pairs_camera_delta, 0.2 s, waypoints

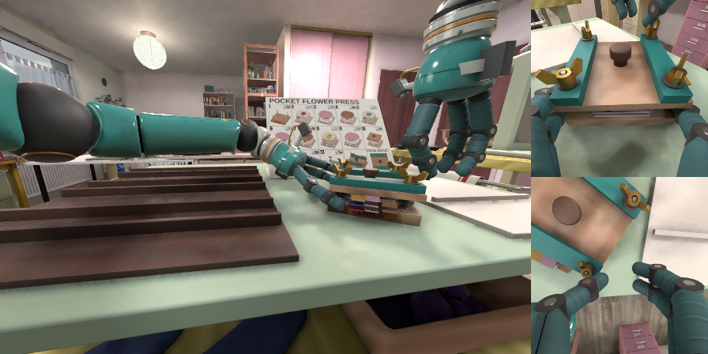R 246 -16 248, 13 96 25, 97 -18 18, 27, tips 0 -21 145, 12 23 147, -12 23 147. L 145 23 343, 81 51 -29, -46 26 -85, 117, tips 0 69 146, 12 -66 146, -12 -65 148. Base. Camera 924, 0 -97 -23

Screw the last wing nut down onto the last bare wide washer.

R: position x=-1 y=+1 z=-1 rotation rx=-0.3 ry=-0.4 rz=-0.1 grip=+2 thumb thumb_x=+0 thumb_y=-2 thumb_z=+1 index index_x=+0 index_y=+0 index_z=+0 middle middle_x=+0 middle_y=+0 middle_z=+0 | L: position x=-1 y=+3 z=+3 rotation rx=+0.9 ry=-0.4 rz=-0.4 grip=-15 thumb thumb_x=+0 thumb_y=-32 thumb_z=+3 index index_x=+0 index_y=+11 index_z=+3 middle middle_x=+0 middle_y=+34 middle_z=+3 | base forward=+0 left=+0 turn_left=+0.0
